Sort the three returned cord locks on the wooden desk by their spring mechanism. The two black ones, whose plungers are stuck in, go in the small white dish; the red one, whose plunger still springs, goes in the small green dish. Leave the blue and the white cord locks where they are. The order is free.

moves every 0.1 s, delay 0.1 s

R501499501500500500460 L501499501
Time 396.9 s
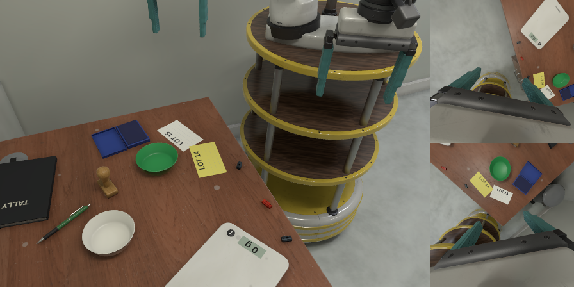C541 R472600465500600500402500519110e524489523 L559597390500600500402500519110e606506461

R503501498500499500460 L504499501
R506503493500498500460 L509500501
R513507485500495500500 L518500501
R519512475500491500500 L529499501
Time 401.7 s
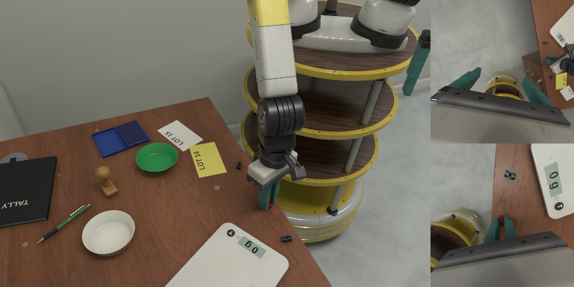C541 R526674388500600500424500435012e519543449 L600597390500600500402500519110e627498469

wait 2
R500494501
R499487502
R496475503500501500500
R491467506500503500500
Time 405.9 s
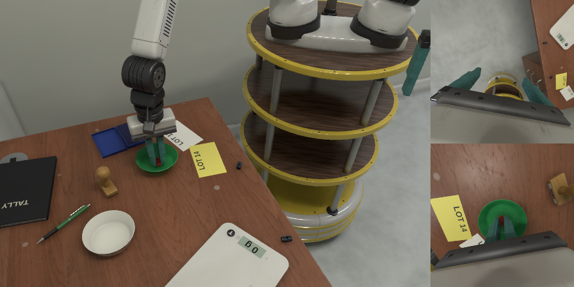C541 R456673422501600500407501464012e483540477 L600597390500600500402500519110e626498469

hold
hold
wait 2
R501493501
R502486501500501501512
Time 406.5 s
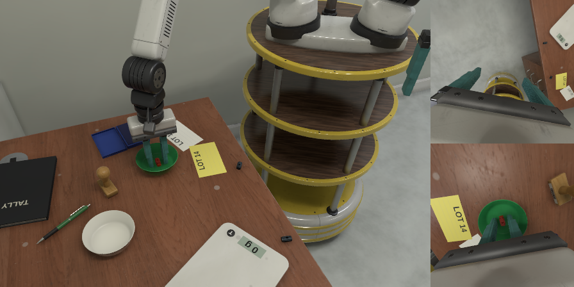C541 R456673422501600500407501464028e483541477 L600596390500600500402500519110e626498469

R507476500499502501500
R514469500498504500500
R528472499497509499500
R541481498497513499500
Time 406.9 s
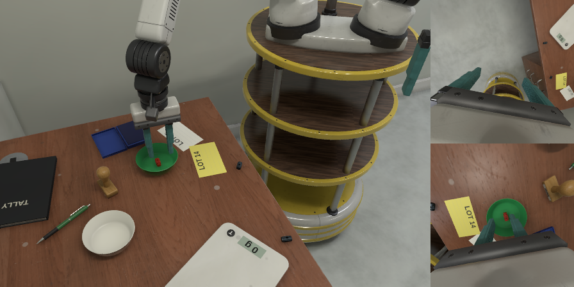C541 R460662422500600498405499469040e486533480 L600596390500600500402500519110e626498469

R548490498496515500500
R549496499496515500500
R550499499496515500500
R550499499496515499500
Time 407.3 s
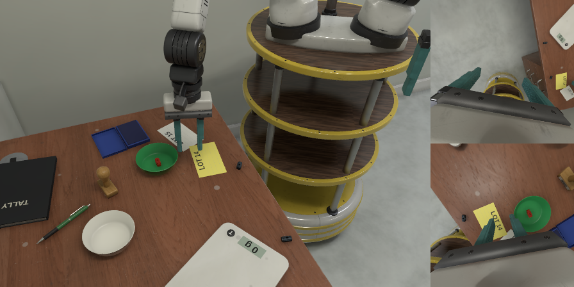C541 R481659421499600492400498492040e498522478 L600596390500600500402500519110e626498469

R550499499495514499500
R548501499495514500500
R544506499496514500500
R536510499497513500500
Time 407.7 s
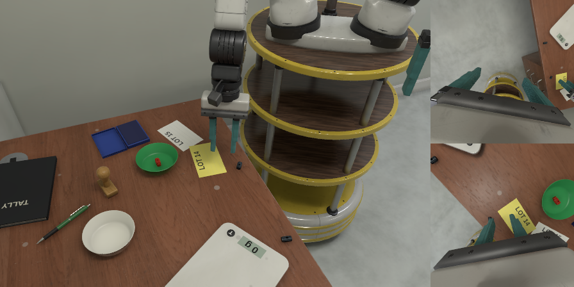C541 R503659420497599485401499514040e513515473 L600596390500600500402500519110e626498469

R523511499498508500500
R513509500499503499500
R505505501
R501501501500500500500
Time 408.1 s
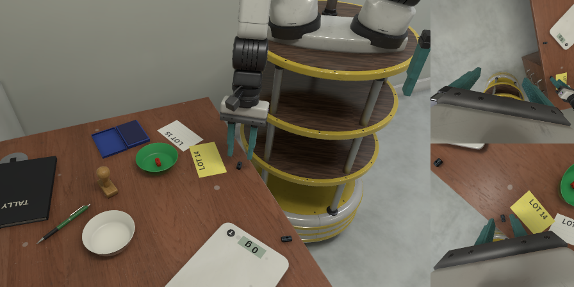C541 R511664420496598483403500524040e523516467 L600597390500600500402500519110e626498469

hold
hold
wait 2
R500500502
hold
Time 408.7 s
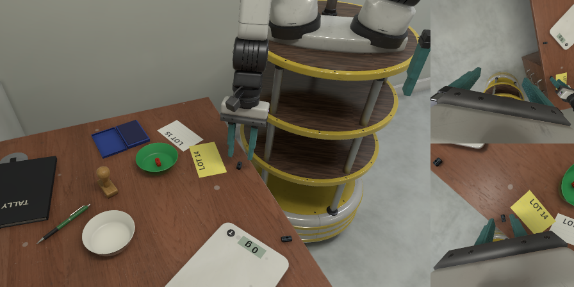C541 R512664420496598483403500524040e523516466 L600597390500600500402500519110e626498469

R499500501
hold
hold
hold
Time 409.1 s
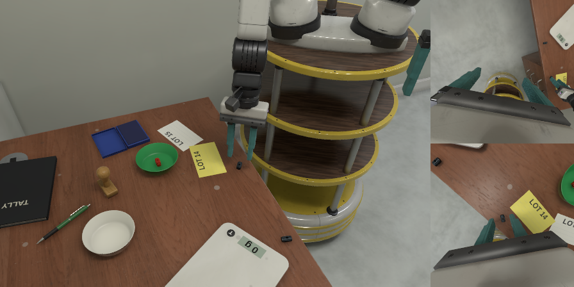C541 R511664420496599483403500524040e523516466 L600597390500600500402500519110e626498469

R500504501
R500510501
R500514500
R500515500
R500514501
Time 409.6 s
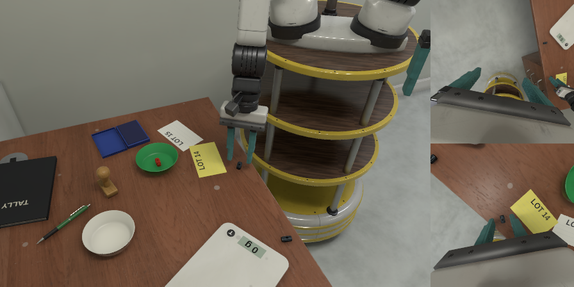C541 R511668420496599483403500524040e522519464 L600597390500600500402500519110e626498469

R500510501500499500460
R500506500
R500503500499500500500
hold
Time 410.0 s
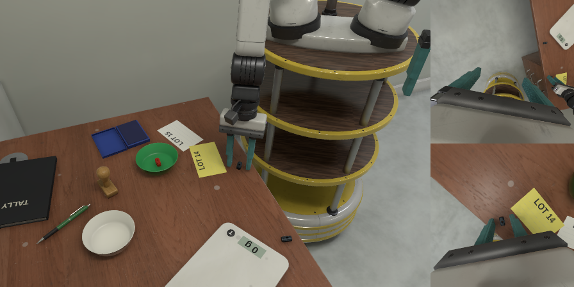C541 R511673420496599484403500523040e521523461 L600597390500600500402500519110e626498469

hold
hold
hold
hold
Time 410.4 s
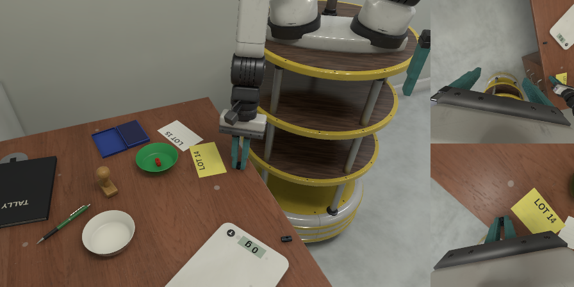C541 R511674420496598483403500523012e521524461 L600597390500600500402500519110e626498469

hold
R500493501
R499485500
R495474497500501500500
R489467491499503500500
R478471482497505501500
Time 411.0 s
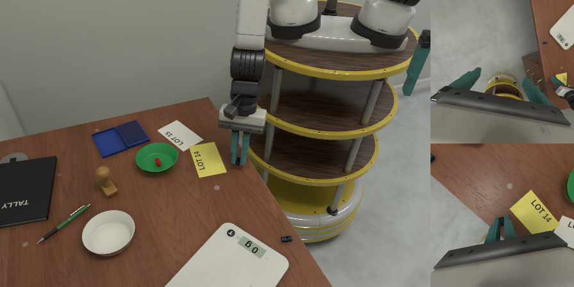C541 R510667419496598483403500524012e521519464 L600597390500600500402500519110e626498469

R467481474496507501500
R460491469496508501500
R458497468495509501500
R459499468495509501500
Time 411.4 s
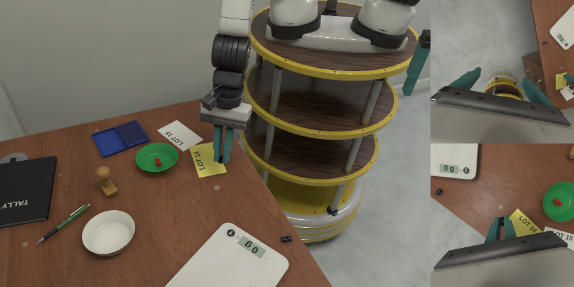C541 R497659408493597479406500533012e516518468 L600597390500600500402500519110e626498469

R459499468495508502500
R458499468495508502500
R458499468495509501500
R459499468495509501500
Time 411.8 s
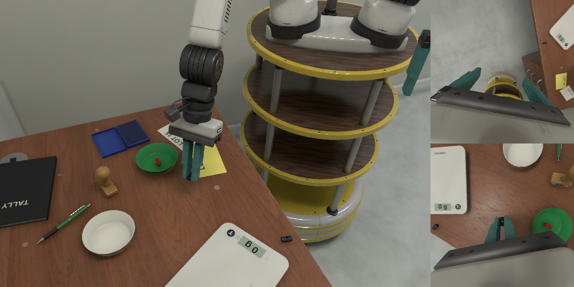C541 R478659394488596474411501545012e509526465 L600597390500600500402500519110e626498469

R459499468495508502500
R459498468495508502500
R459498468495508502500
R459498468495509502500
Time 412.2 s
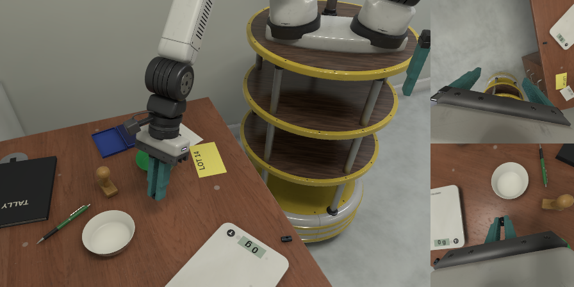C541 R459658379483594469417504556012e503538460 L600597390500600500402500519110e627498469

R459499469495508501500
R462502471495507501500
R467505475496506502500
R478506482497503502500
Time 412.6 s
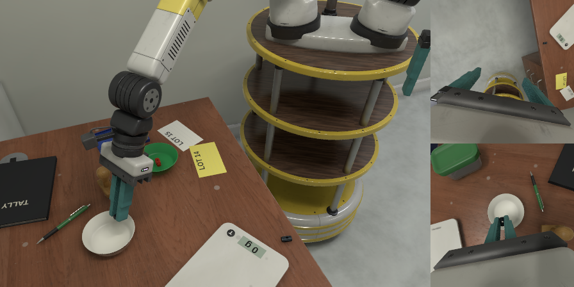C541 R441659365478591466425507566012e498555455 L600597390500600500402500519110e627498469

R488505491
R496503497499501500500
R500500500
hold
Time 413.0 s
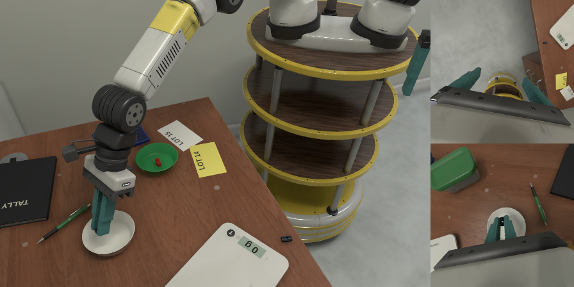C541 R435662360476590464427507568012e496567453 L600596390500600500402500519110e627498469

hold
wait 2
R502498501
hold
R502498501
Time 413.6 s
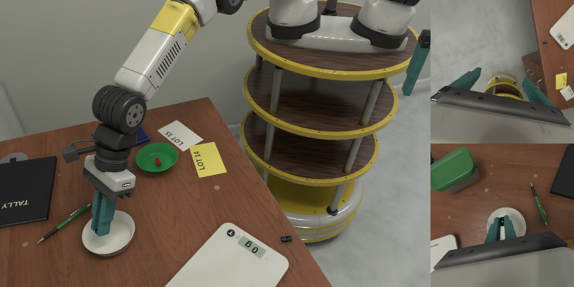C541 R435662360476590464427508568012e496567453 L600596390500600500402500519110e627498469

hold
hold
R501504501
R500510501
R499515501
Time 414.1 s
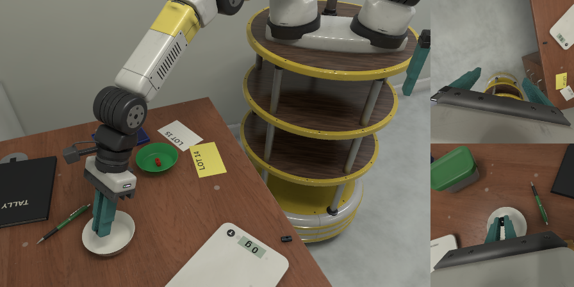C541 R435663360476590465427507568012e496568453 L600596390500600500402500519110e627498469

R500517501
R501516502
R501511502500500501516
R501506502
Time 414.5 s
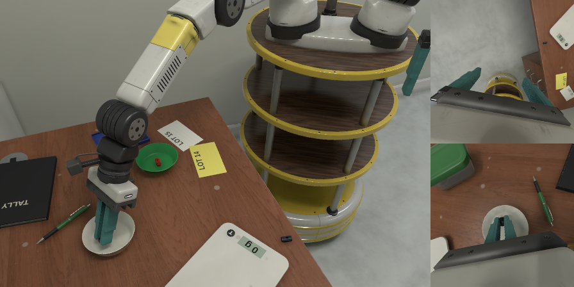C541 R434670360476590464427507568012e496574452 L600597390500600500402500519110e627498469

R501502501
hold
R501499501
hold
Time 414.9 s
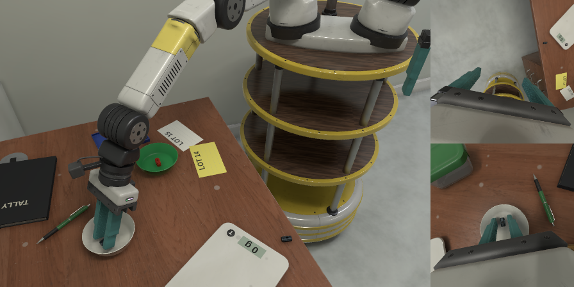C541 R434672360475590465427507568028e496575452 L600596390500600500402500519110e627498469

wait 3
R502492501
R503484501500500500512
R510473502500501499500
R520467502501502499500
